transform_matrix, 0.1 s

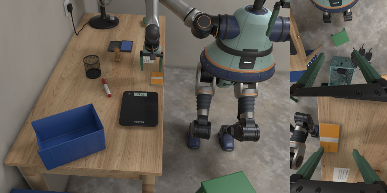R 149 -468 65, -15 0 -99, 1 -100 0, 80. L 348 -2 397, 0 0 -100, 0 100 0, 80. Camera 1198 -436 843, -73 -4 -68, -7 100 1
right matrix: 0.989 0.012 -0.150 0.149 0.012 -1.000 -0.004 -0.468 -0.150 0.002 -0.989 0.065; gripper: 0.080
left matrix: -1.000 -0.001 0.001 0.348 -0.001 1.000 -0.001 -0.002 -0.001 -0.001 -1.000 0.397; gripper: 0.080

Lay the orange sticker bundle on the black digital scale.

right matrix: 0.984 0.021 -0.176 0.160 0.021 -1.000 0.001 -0.440 -0.176 -0.005 -0.984 0.066
left matrix: -1.000 -0.001 0.000 0.348 -0.001 1.000 -0.001 -0.002 0.000 -0.001 -1.000 0.397
